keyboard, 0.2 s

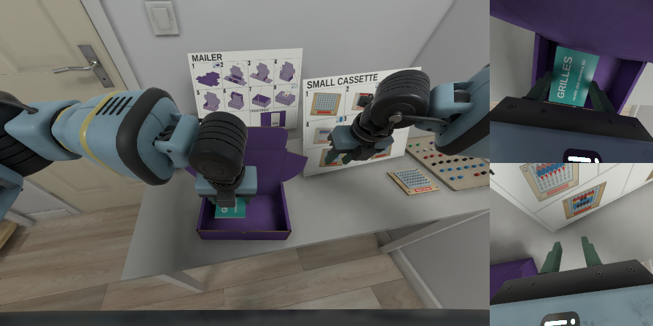R 258 335 312, 1 97 25, 100 -1 0, 38. L -34 357 201, 0 99 17, 100 0 0, 69. Base. Camera 452, 0 75 67, 100 0 0

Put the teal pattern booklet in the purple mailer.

L> a1 f30 w2 x4
